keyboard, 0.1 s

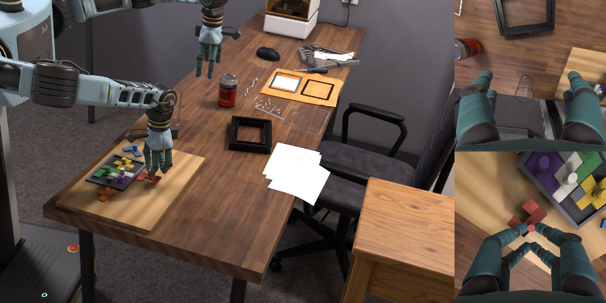R -114 852 1310, 0 100 0, -41 0 91, 8, tips 18 -10 130, 19 14 130, -19 6 130, -19 -6 130. L 5 669 1643, 0 100 0, -17 0 -99, 112, tips 19 66 131, 19 -66 131, -19 -66 131, -19 66 131. Base. Camera 1659, 5 51 86, 100 -9 0

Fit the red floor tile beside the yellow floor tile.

R> x8
